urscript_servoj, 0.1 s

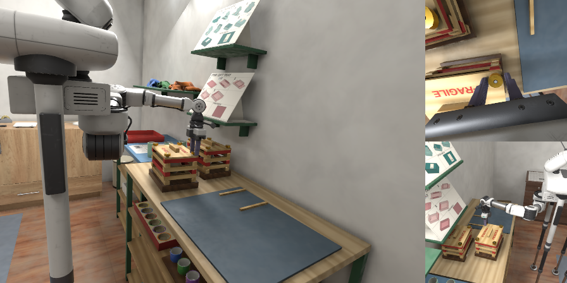R joints -79 109 89 103 71 86 -24, 681 214 186, 0 0 -100, 0 -100 0, 37. Torso joints 645. Base. Camera 116 -753 490, 55 80 -21, 83 -55 9
servoj([-1.3822, 1.9008, 1.5610, 1.8055, 1.2461, 1.5078, -0.4102])
rq_move(169)
set_torso([0.645])
set_base([0.000, 0.000, 0.0000])

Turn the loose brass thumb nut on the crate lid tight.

servoj([-1.3831, 1.9061, 1.5644, 1.8051, 1.2399, 1.5025, -0.9133])
